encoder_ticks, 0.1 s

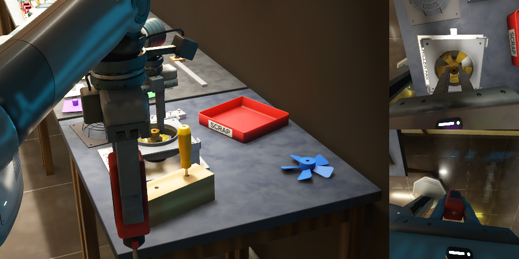R joints 151 63 -111 125 -49 102 -128, 367 -332 357, 1 0 -100, 17 -99 0, 42. L joints 56 89 -53 131 91 -92 157, 383 466 87, 0 0 -100, 91 42 0, 26. Torso joints 600. Base. Camera 422 -1022 777, 4 91 -42, 100 -6 -3
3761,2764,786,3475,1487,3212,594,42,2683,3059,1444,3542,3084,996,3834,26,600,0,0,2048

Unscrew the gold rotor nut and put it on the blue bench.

3762,2763,786,3474,1488,3213,594,31,2681,3058,1447,3542,3085,995,3920,0,600,0,0,2048
